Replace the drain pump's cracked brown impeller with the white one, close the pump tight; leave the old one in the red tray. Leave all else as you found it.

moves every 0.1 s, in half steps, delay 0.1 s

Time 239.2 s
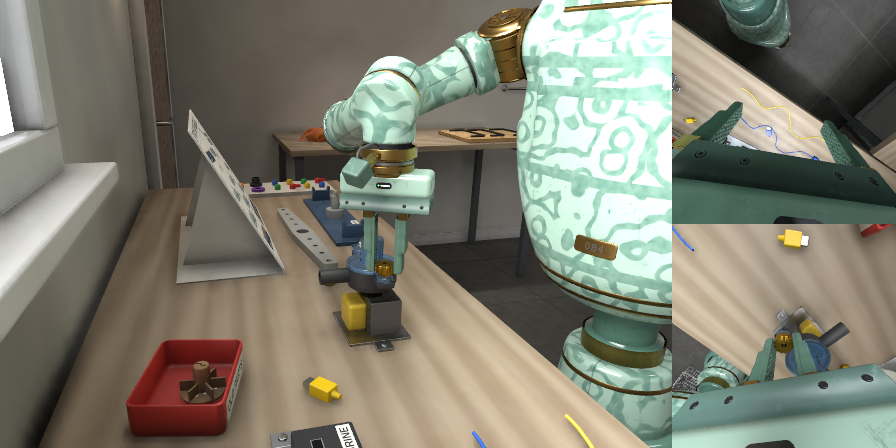C518 R516565409500600499413500549024e504524480 L595523349500600499559499419110e653489312

R499500502501624498500
R499500502501624498500
R499500502501622498500
R499500502501622498500e492476501
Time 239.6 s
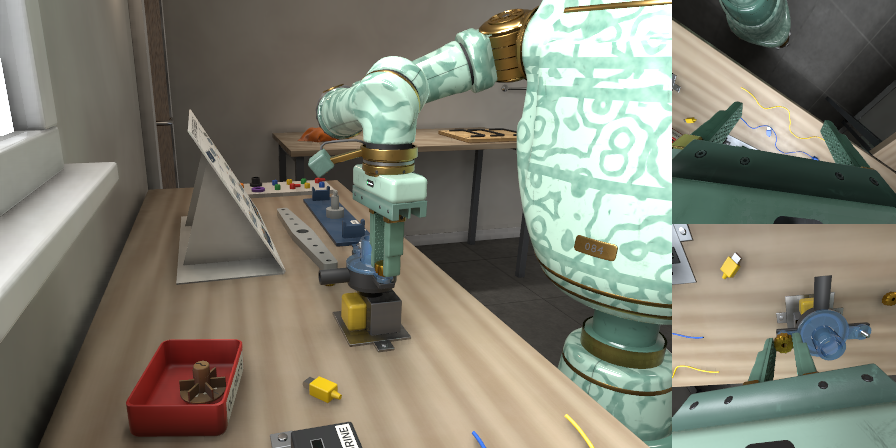C518 R516565409500600499484501599024e501518480 L595523349500600499559500419110e653489312

R499500502503622500500
R499500502503622500500
R499500502501622498500
R499500502501622498500e494478501
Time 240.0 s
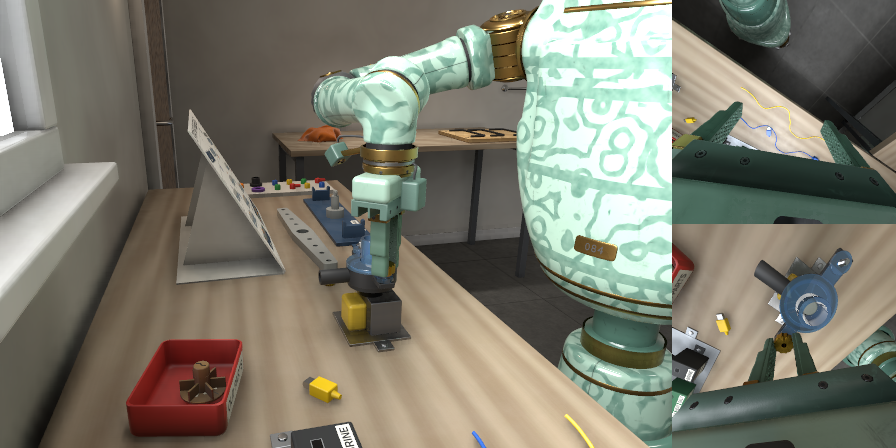C518 R516565409500600499566501575024e500512480 L595523349500600499559499419110e653489312

R499500502501622498500
R500500503501624498500
R500500503501624498500
R500500503501622498500
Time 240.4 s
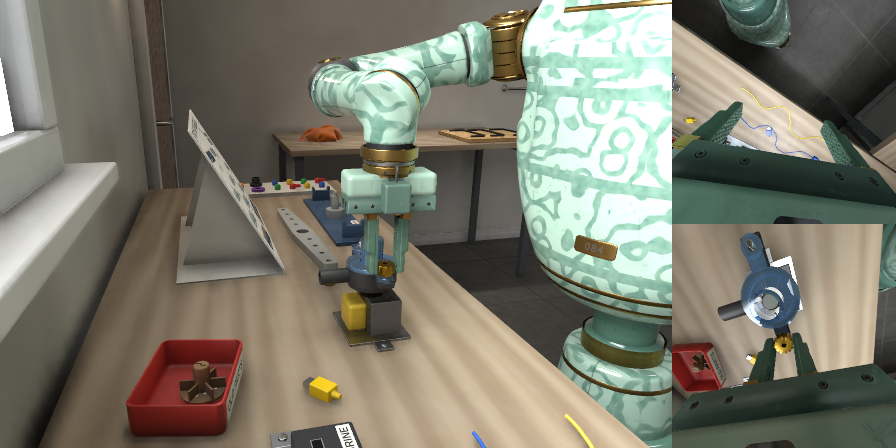C518 R516565409499600499600501495024e499507480 L595524349500600499559500419110e653489312

R500500503501622498500e497480497
R500500503501622498500
R500500503500622497500
R500500503500622497500
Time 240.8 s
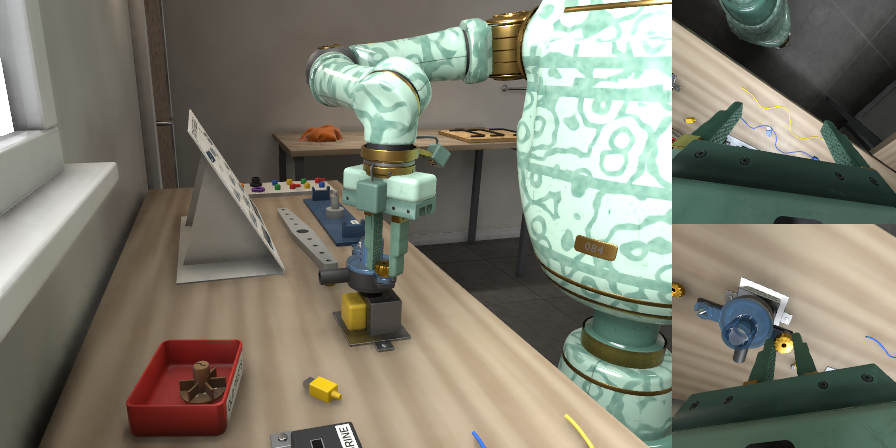C518 R515565409499600500559500419024e498502479 L595524349500600499559500419110e653489312

R500500503501606498510
R500500503501524498508
R502500501498434499500
R500500500498386499500e502530507
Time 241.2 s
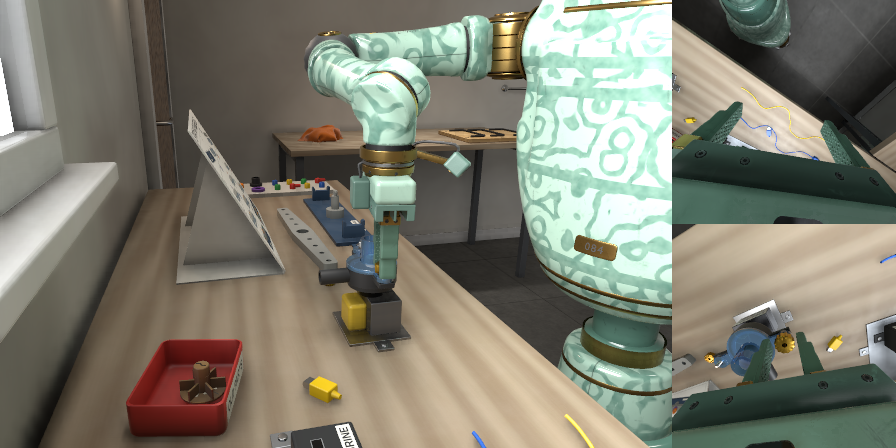C518 R515565410500600500521500402032e498500479 L595524349500600499559499419110e653489312

R500500500500378500500
R502500501500378500500
R503498500500378500500
R502498501499378502500
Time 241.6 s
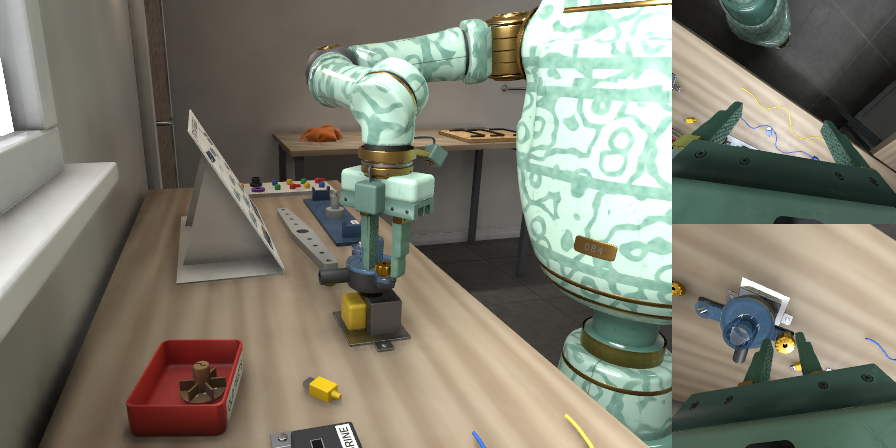C518 R515565410500600500589500454032e498506480 L595524349500600499559500419110e653489312

R500500500499378502500e506530502
R500500500500378500500
R500500500500376500500
R500498500499376502500
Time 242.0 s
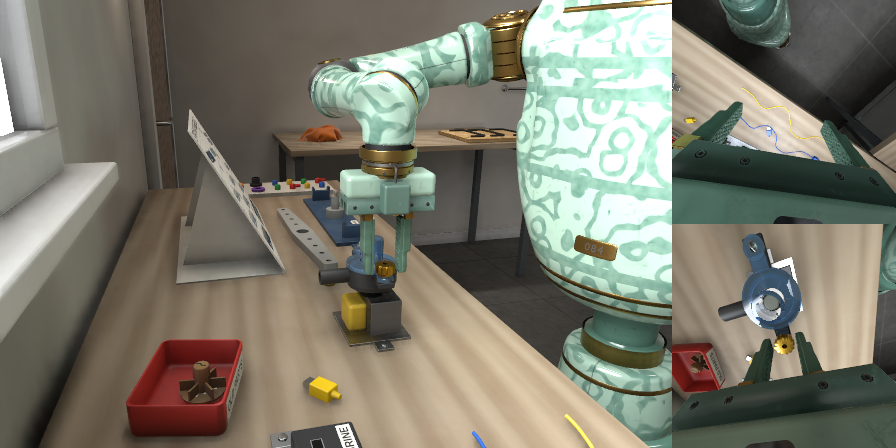C518 R515565409500600500592500540032e500511480 L595523349500600499559500419110e653489312

R502500501499378502500
R502500501500378500500e508530499
R500500500500378500500
R501500498500378500500
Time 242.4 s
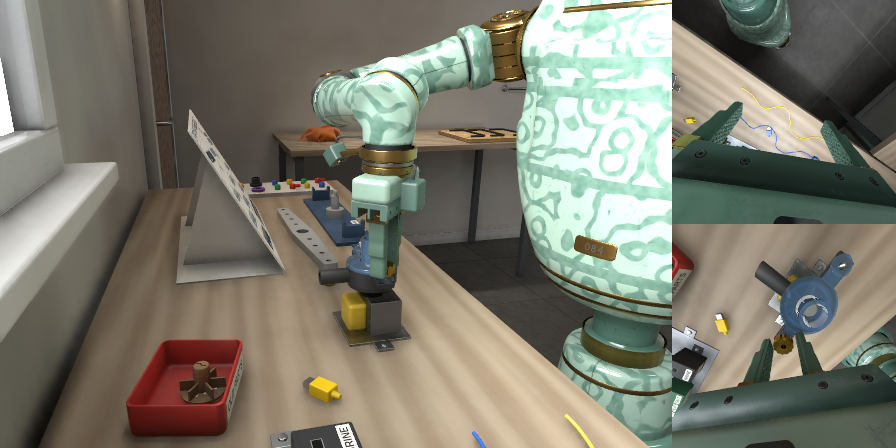C518 R515565410500600500526500597032e501517480 L595524349500600499559500419110e653489312

R502500501499378502500
R502500501497378500500e513530500
R500498500497378500500
R500498500500378500500
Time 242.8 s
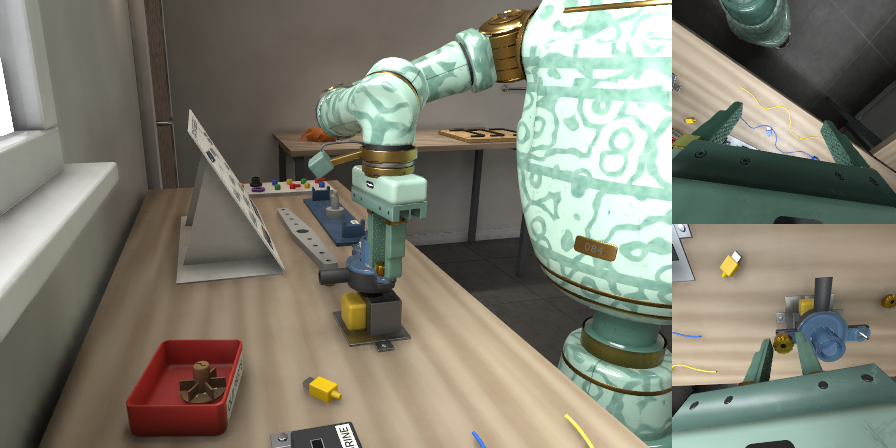C518 R515565409500600499441501581032e503523480 L595523349500600499559500419110e653489312

R502500501500378500500e514532493
R502500501499378502500
R500500500499378502500
R500498500499378502500
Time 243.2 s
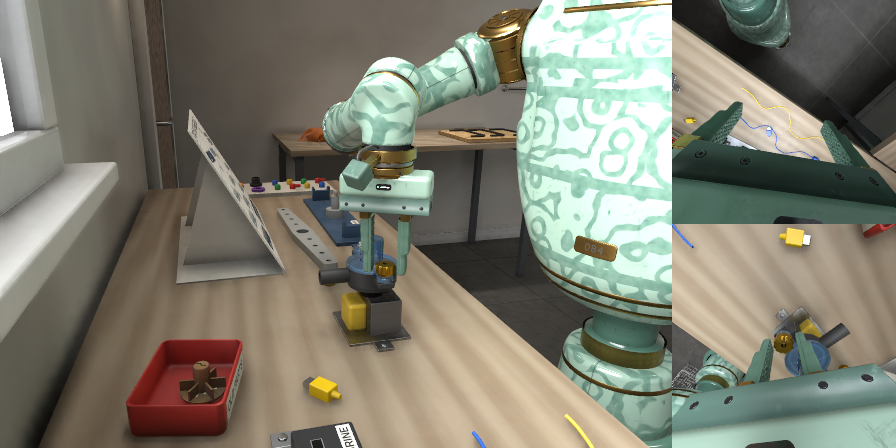C518 R515565409500600500400500505032e506529479 L595524349500600499559500419110e653489312

R502500501500386500500e519532492
R502500501500426500500
hold
hold
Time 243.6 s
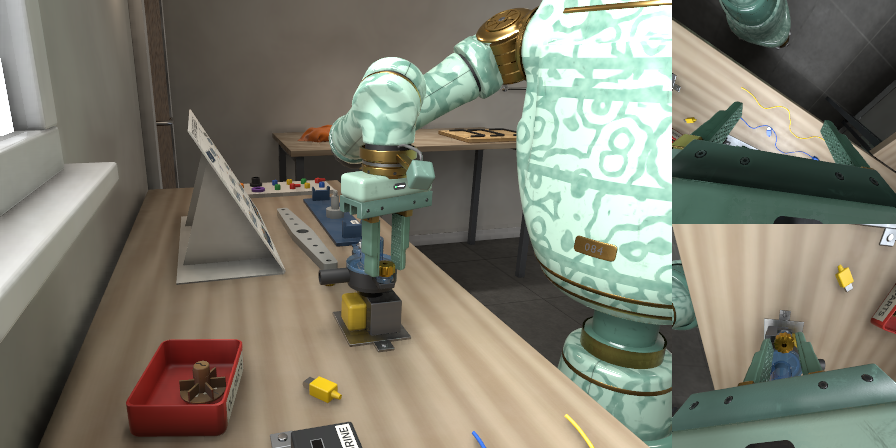C518 R516565409500600500418500442032e509533478 L595524349500600499559500419110e653489312

hold
R500500500500550500468
R500500500500600500500
R500500500500620500500e484470507
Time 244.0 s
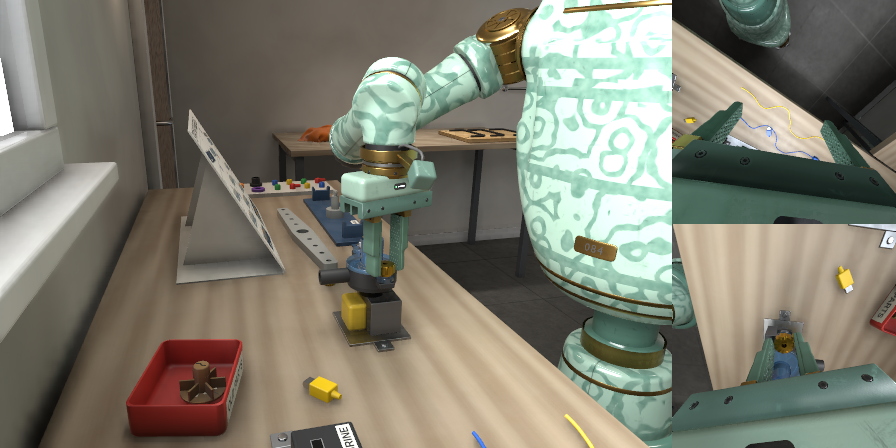C518 R515565409500600500407500463025e507530478 L595523349500600499559499419110e653489312

R500500500501622498500
R500500500501624498500
R500500500501624498500e486472504
R499500502501622498500
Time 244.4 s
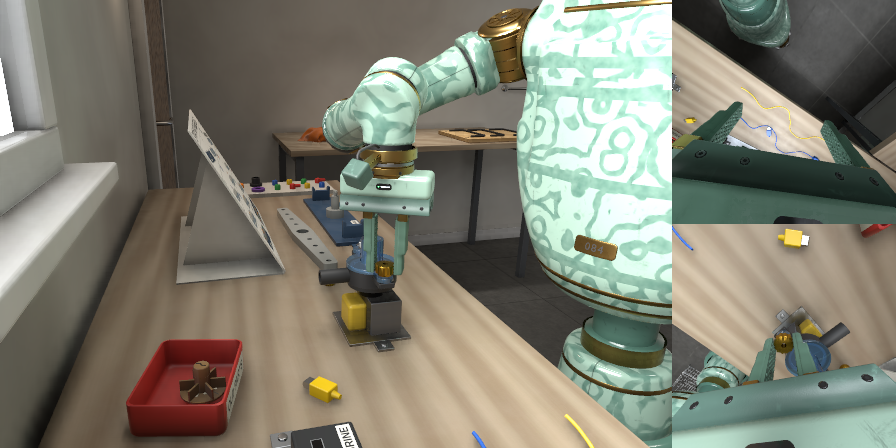C518 R516565409500600499413500549025e504524479 L595523349500600499559499419110e653489312

R499500502501622498500
R499500502502622501500e489474501
R499500502502622501500
R499500502503622500500
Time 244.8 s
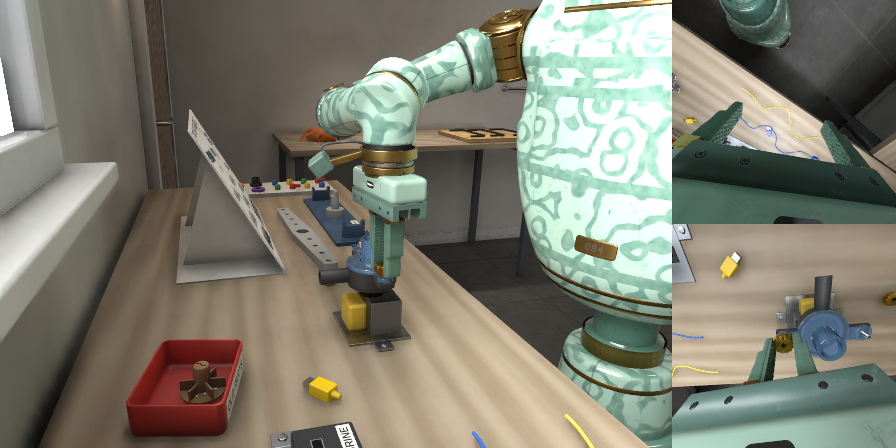C518 R516565409500600499483501599025e502519480 L595524349500600499559500419110e653489312

R499500502501624498500
R499500502501624498500e493476499
R499500502503622500500
R499500502503622500500
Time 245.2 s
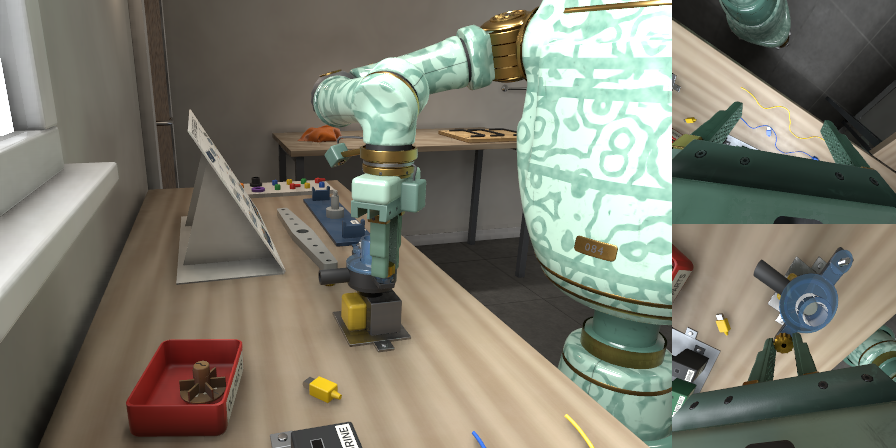C518 R516565409500600499567501575025e500513480 L595524349500600499559500419110e653489312

R499500502501622498500
R500500503501622498500
R500500503501622498500e497480497
R500500503501622498500
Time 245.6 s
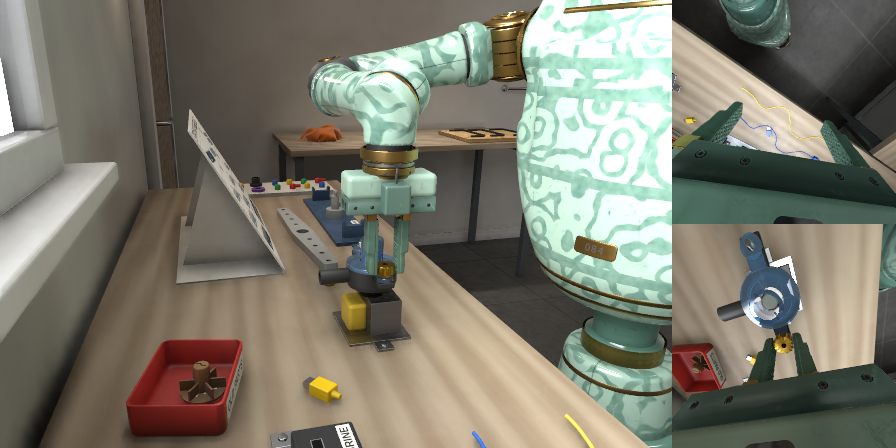C518 R516565409500600499600500495025e499507480 L595524349500600499559500419110e653489312

R500500503501622498500
R500500503501622498500
R500500503501624498500
R500500503501624498500
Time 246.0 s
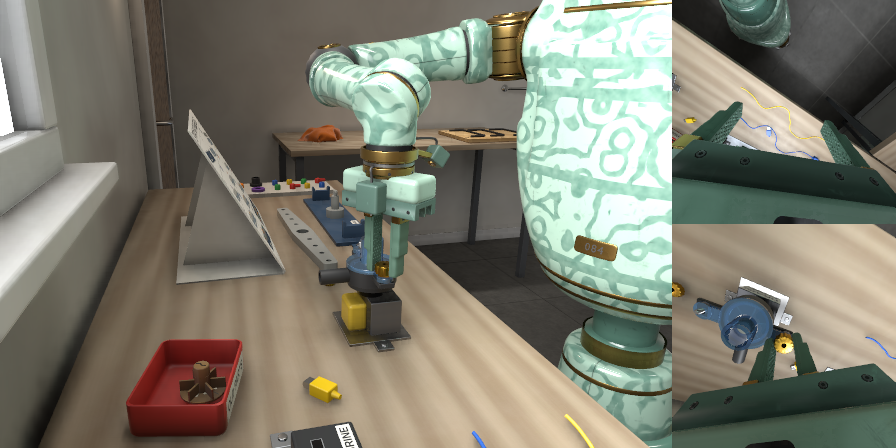C518 R515565409500600500559500419025e498502479 L595524349500600499559500419110e653489312

R500500503501606498510e498484499
R500500503500522500507
R500500503500434500500
R502500501500388500500
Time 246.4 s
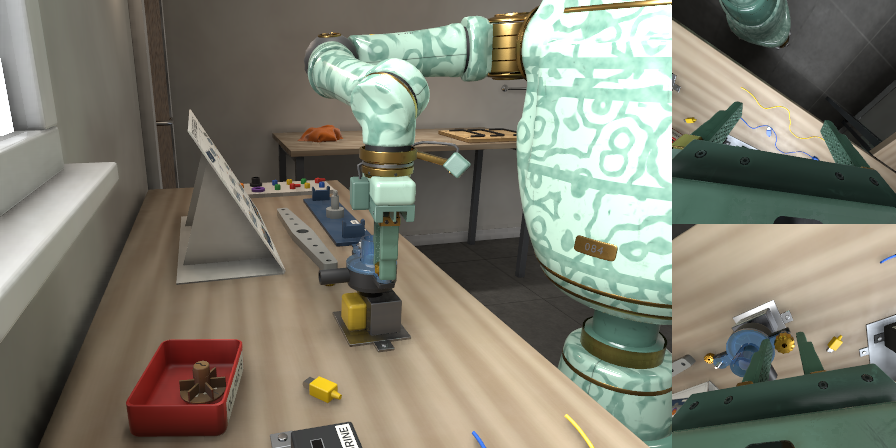C518 R515565410500600500521500402032e498501479 L595524349500600499559499419110e653489312

R501498498500378500500
R501500498500376500500
R500500500500376500500e505530504
R502500501500378500500
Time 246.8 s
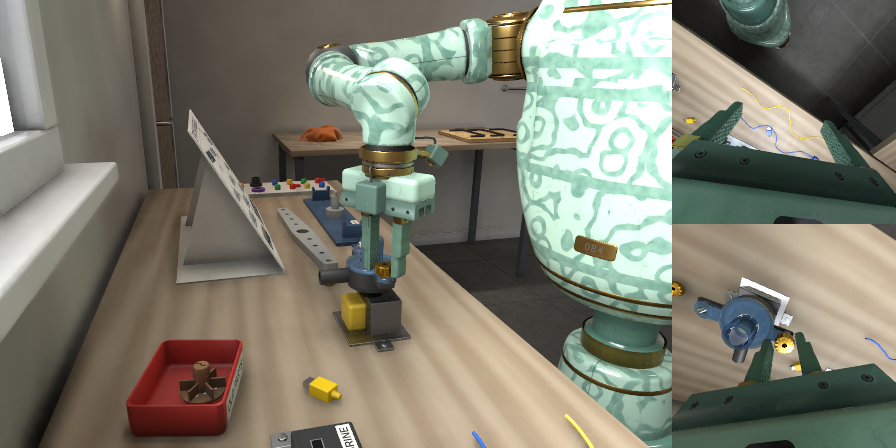C518 R515565409500600500589500454032e498506479 L595524349500600499559500419110e653489312

R502498501500378500500
R500498500500378500500
R500500500499378502500
R500500500497378500500
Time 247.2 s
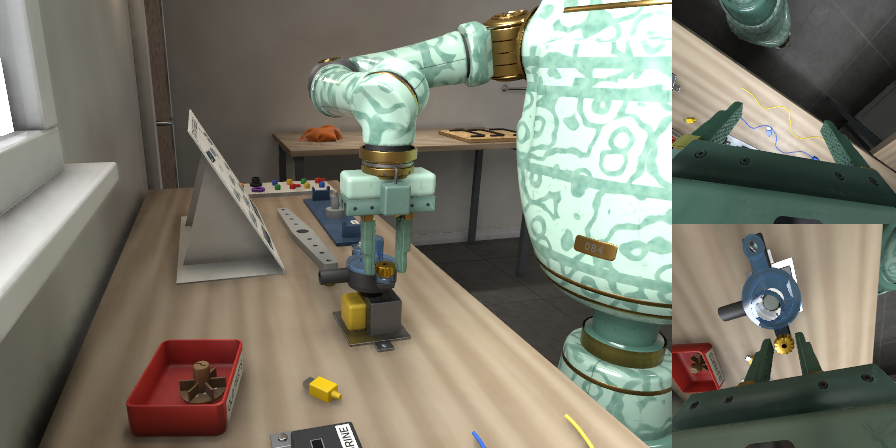C518 R515565409500600500592500540032e499511480 L595524349500600499559500419110e653489312

R502500501500376500500e509532502
R502500501500376500500
R502500501500378500500
R500498500499378502500
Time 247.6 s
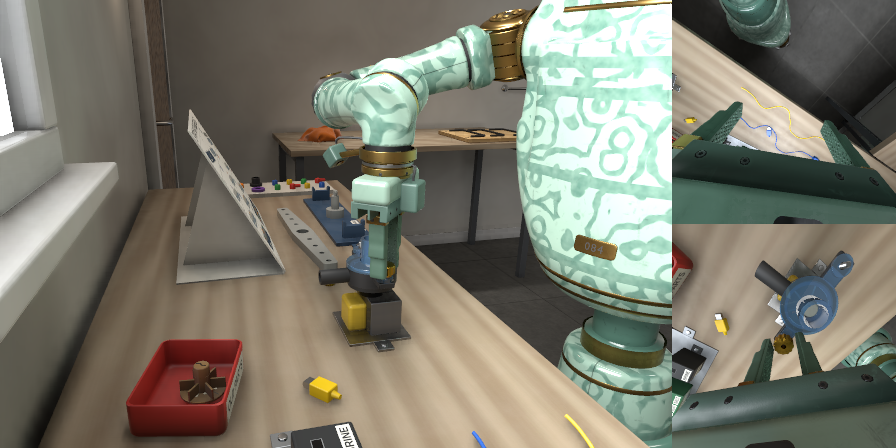C518 R515565410500600500525500597032e501517480 L595524349500600499559500419110e653489312

R500500500499378502500
R500500500500378500500e511532499
R500500500500378500500
R502500501498378499500
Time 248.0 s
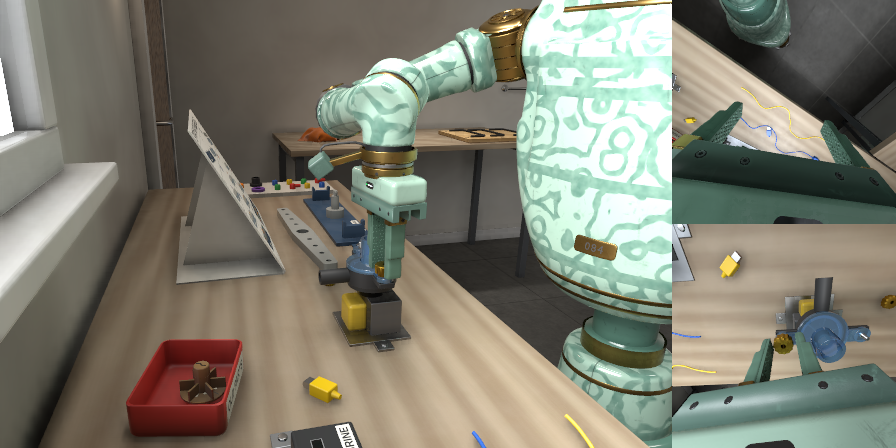C518 R515565409500600500441500581032e503523479 L595524349500600499559500419110e653489312

R502498501497378500500
R502498501499378502500e515532494
R500500500499378502500
R501500498500378500500
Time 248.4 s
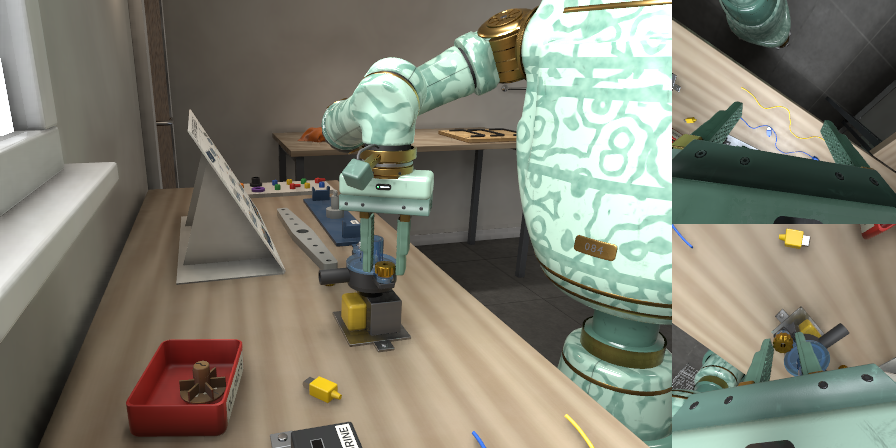C518 R515565410500600500400500504032e506529479 L595524349500600499559499419110e653489312

R500500500500386500500
R500500500500428500500
R502500501500472500500
hold
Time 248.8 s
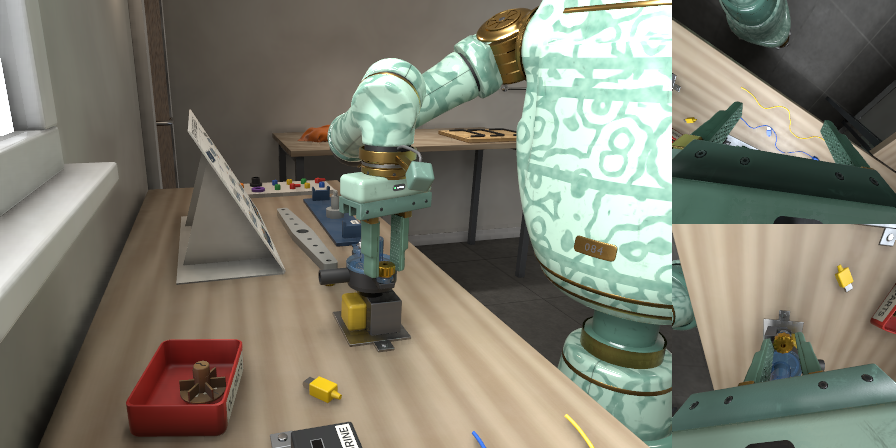C518 R515565409500600500418500443032e508532478 L595523349500600499559499419110e653489312

hold
R500498500500552500468e496492502
R500498500500600500500
R500498500500622500500
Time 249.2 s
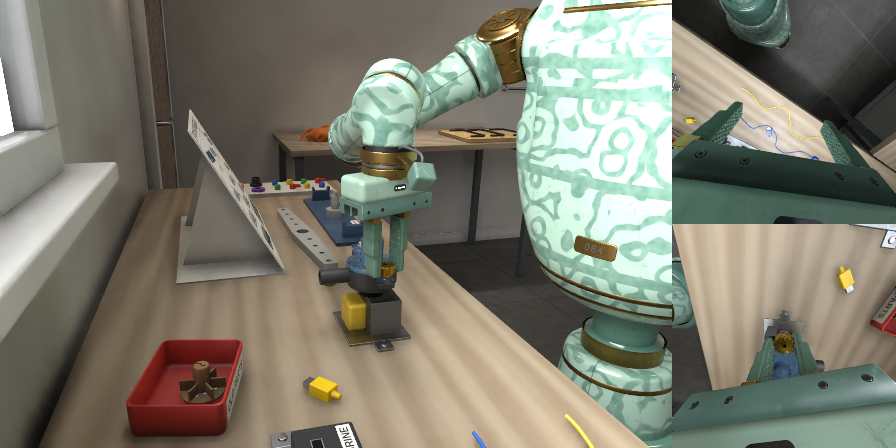C518 R515565409500600500407500463025e507530478 L595523349500600499559499419110e653489312

R500498500500622500500e483470505
R500498500500622500500
R500498500501622498500
R500498500501622498500e487472503
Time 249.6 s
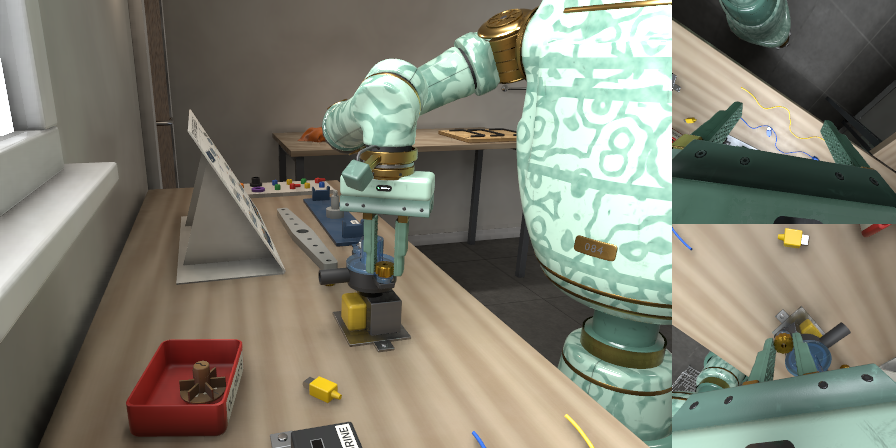C518 R516565409500600499413500549025e504524480 L595524349500600499559499419110e653489312

R499498502501622498500
R499498502500622500500
R499498502502624501500
R499498502503624500500e493476499
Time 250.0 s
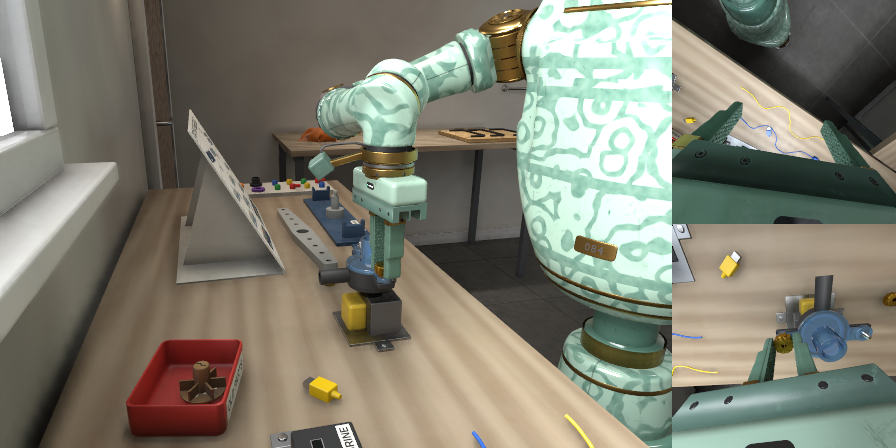C518 R516565409500600499483501599025e501518480 L595524349500600499559500419110e653489312

R499500502501622498500
R499500502503622500500
R499500502503622500500
R499500502503622500500
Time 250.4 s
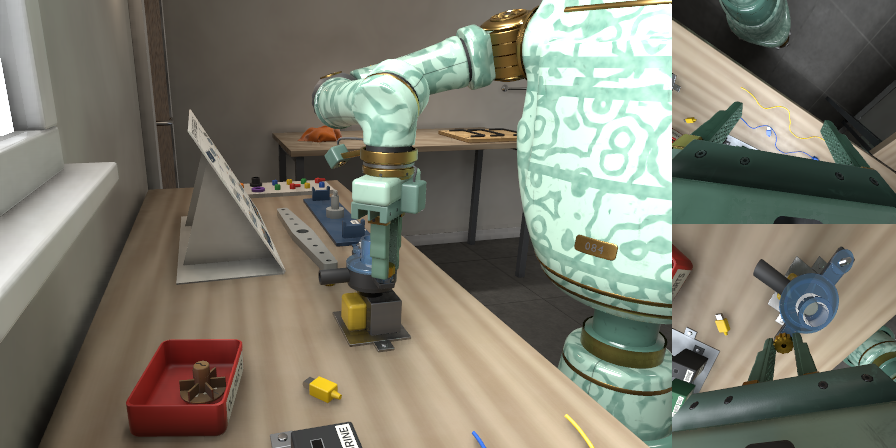C518 R516565409500600499566501575025e500513480 L595524349500600499559500419110e653489312

R497500503501622498500
R499500504501624498500e494480501
R499500504501624498500
R500500503501622498500
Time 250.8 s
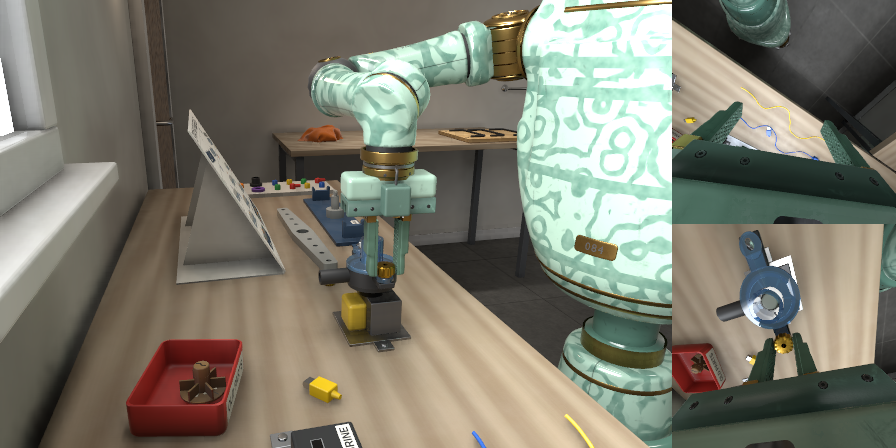C518 R516566409500600499600500495025e499508480 L595524349500600499559500419110e653489312

R500500503501622498500
R500500503501622498500
R500500503501622498500
R500500503501622498500e498480499
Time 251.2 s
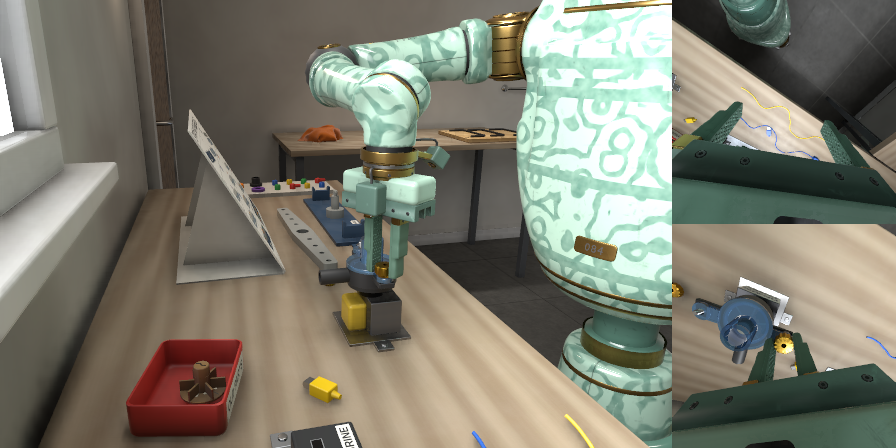C518 R515566409499600499559500419025e498502479 L595524349500600499559500419110e653489312

R500500503501606498510
R500500503501524498507
R502498501500434500500
R502498501500386500500
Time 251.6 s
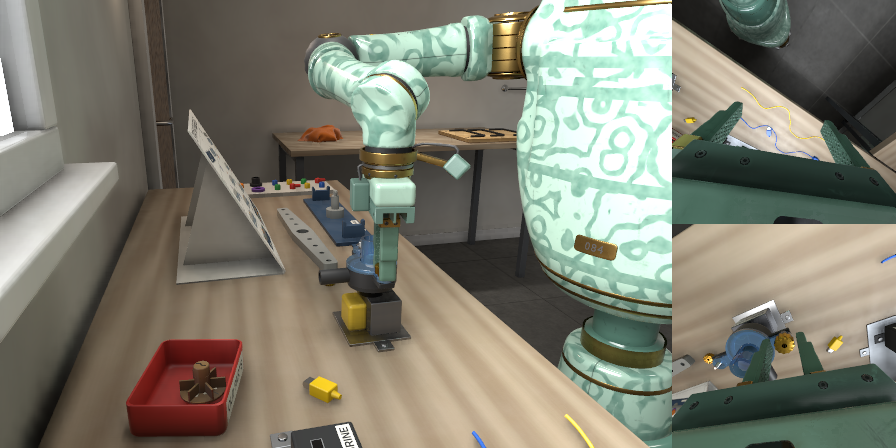C518 R515566410500600500521500402032e498501479 L595524349500600499559499419110e653489312

R500500500500378500500
R500500500500378500500
R500500500500378500500e503530505
R502498501500378500500
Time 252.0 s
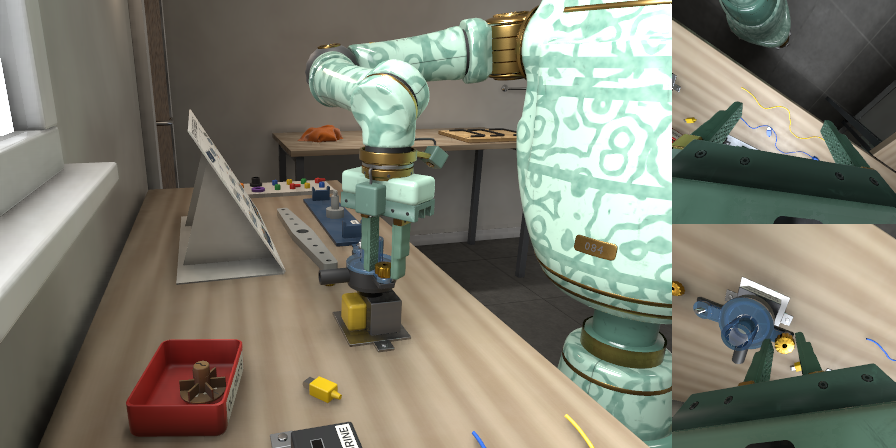C518 R515566409500600500589500454032e499506479 L595524349500600499559500419110e653489312

R502500501500378500500
R500500500500376500500
R500500500500376500500
R502498501498378499500
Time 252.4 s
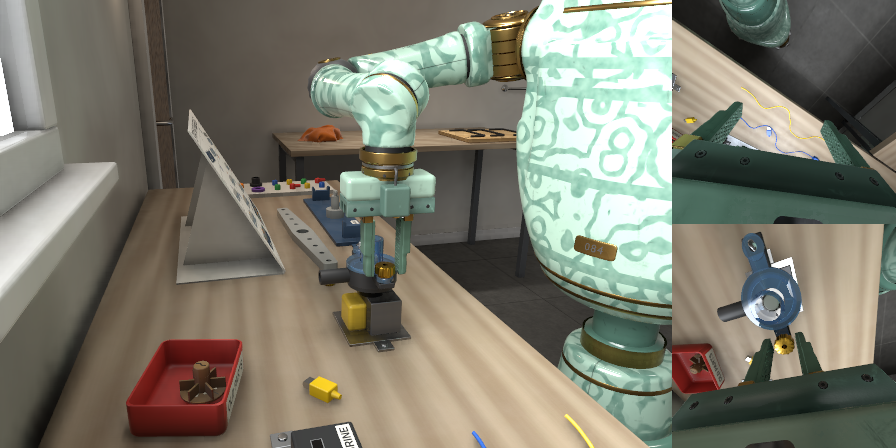C518 R515566409500600500591500541032e499511480 L595523349500600499559500419110e653489312

R502500501498378499500e509532502
R500500500499378502500
R500500500499378502500
R503498500499378502500
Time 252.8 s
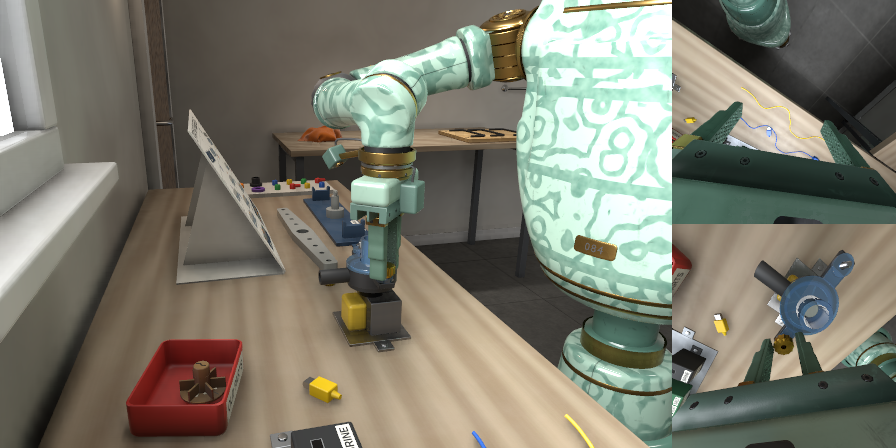C518 R515566409500600500526500597032e501517480 L595523349500600499559499419110e653489312

R502500501500378500500
R500500500500378500500e511532499
R500500500499378502500
R502500501497378500500
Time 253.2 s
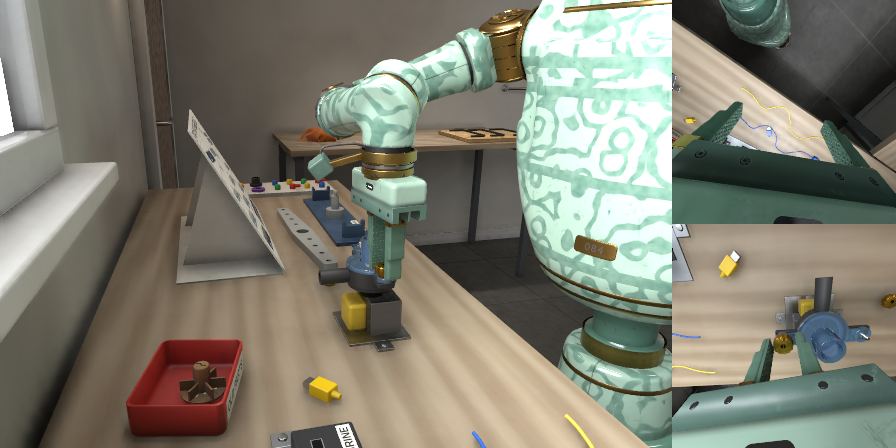C518 R515566409500600500441500581032e503523479 L595524349500600499559500419110e653489312

R502498501500378500500
R500498500500378500500e515530494
R500500500500376500500
R500502500500378500500
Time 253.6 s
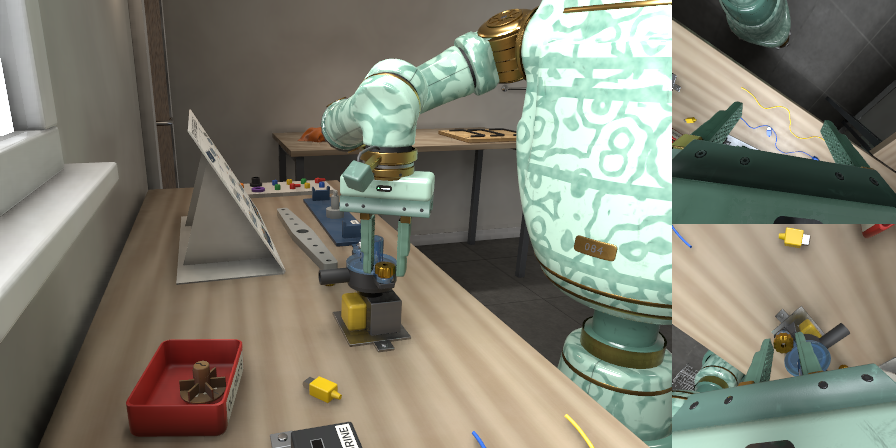C518 R515565409500600500400500505032e506529479 L595523349500600499559500419110e653489312

R500500500499386502500
R502498501498428499500e513522497
R502498501500472500500
hold
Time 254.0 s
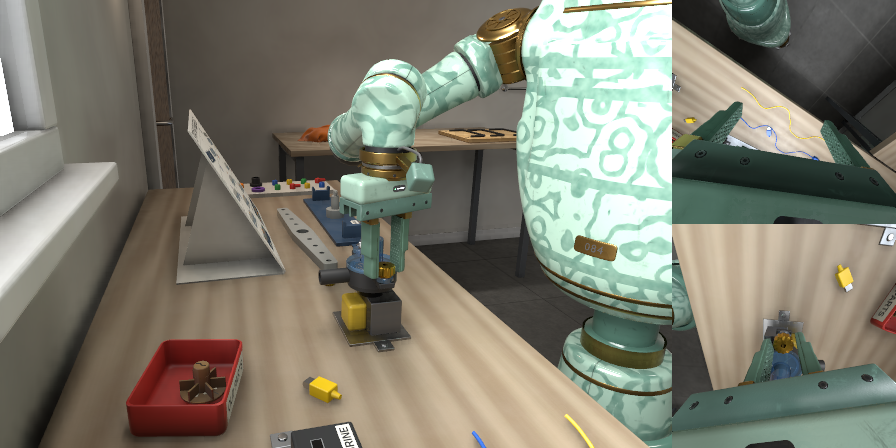C518 R515566410500600500418500443032e509533478 L595524349500600499559500419110e653489312

hold
R500500500500548500468
R500500500500592500500
R500498500500612500500e485474506
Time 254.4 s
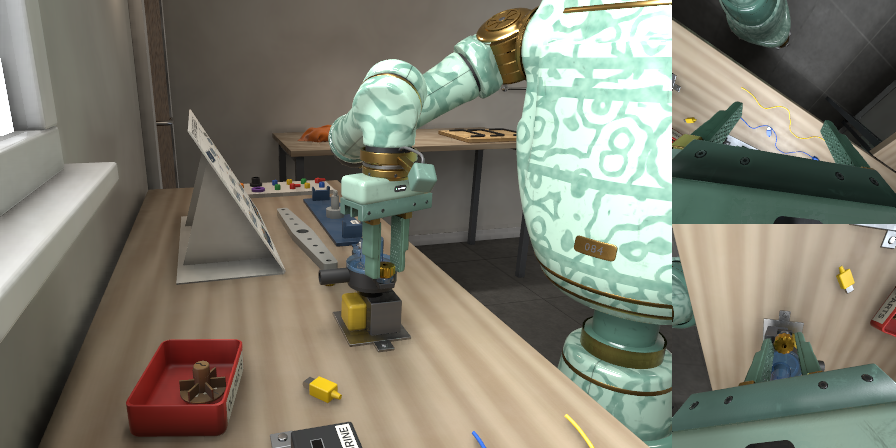C518 R515566409500600500408500461025e507530478 L595523349500600499559499419110e653489312

R500498500500614500500
R500498500500614500500
R500498500500614500500
R499498502501614498500e489474504
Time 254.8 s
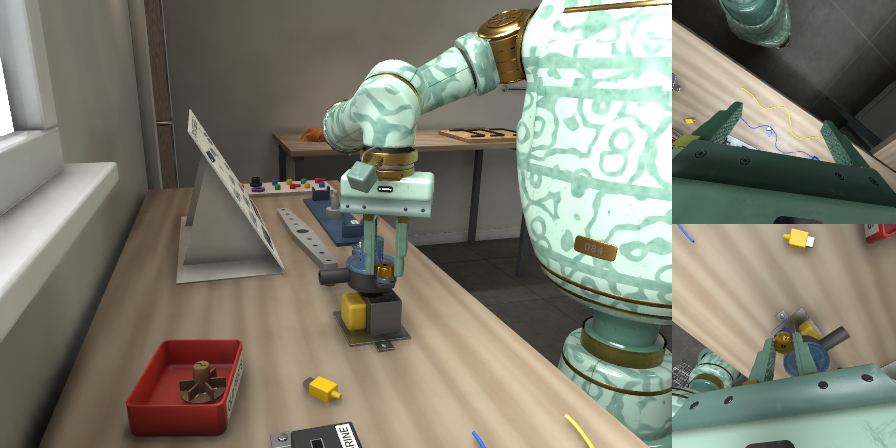C518 R516566409500600500409500542025e504524479 L595523349500600499559499419110e653489312

R499498502501614498500
R499498502500614500500
R499498502500614500500
R499498502500614500500e492478501
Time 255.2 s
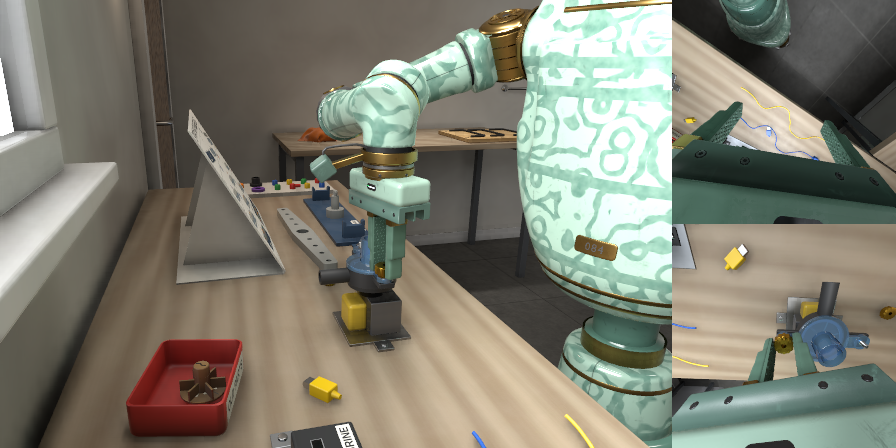C518 R516566409500600500470500595025e502519480 L595524349500600499559500419110e653489312

R499498502501614498500
R499498502501614498500
R499498502503614500500
R499498502503614500500
